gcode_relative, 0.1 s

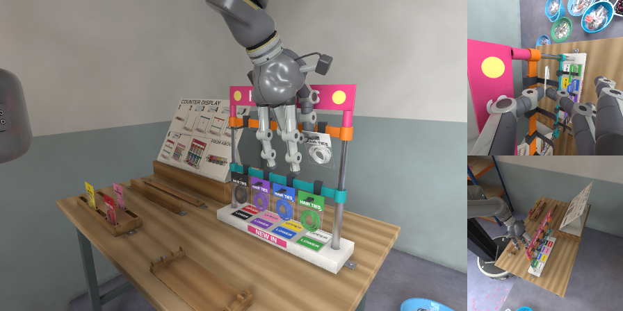R 520 -342 287, 46 -38 -80, -70 39 -59, 1, tips 0 -13 176, 30 100 175, 0 11 178, -30 96 176. Base. Camera -41 -343 375, 93 26 -25, 26 -96 -1

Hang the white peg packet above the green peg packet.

G91 G1 X0.0 Y0.0 Z0.0 A0.0 B0.0 C0.0 S9.7
M100 (thumb) 0.0 -2.1 1.0
M100 (index) 0.0 6.8 -3.8
M100 (middle) 0.0 3.5 0.8
M100 (ring) 0.0 8.3 -4.1
